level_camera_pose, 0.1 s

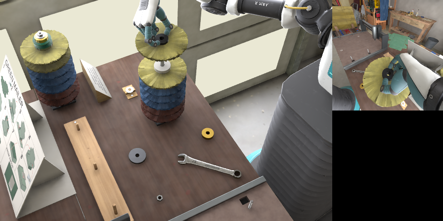R -11 879 899, 42 86 -28, -53 -2 -85, 21, tips 18 22 107, 17 70 108, 6 45 62, -10 43 56, -22 42 50. Base. Camera 1242, 0 81 59, 100 0 0
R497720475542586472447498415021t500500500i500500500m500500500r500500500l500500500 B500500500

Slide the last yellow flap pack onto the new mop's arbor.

R497722474541587472447497415006t500507497i501491497m500499501
